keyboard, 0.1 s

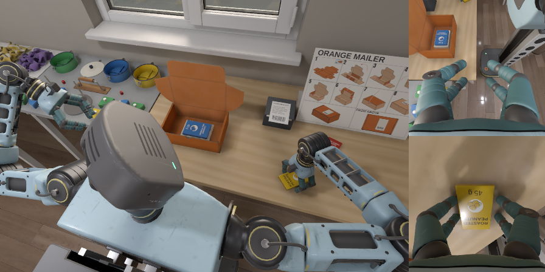R 277 807 370, 0 100 0, 36 0 -93, 65, tips 19 -40 131, 19 41 131, -19 42 131, -19 -41 131. L -427 551 479, 67 71 -21, -30 0 -95, 35, tips 18 25 131, 19 -25 130, -19 -26 131, -19 26 131. Base. Camera 821, -6 81 58, 100 7 0

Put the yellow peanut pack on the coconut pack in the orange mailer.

R> x9 thumb 0 1 0 index 0 -1 0 middle 0 -1 0 ring 0 1 0
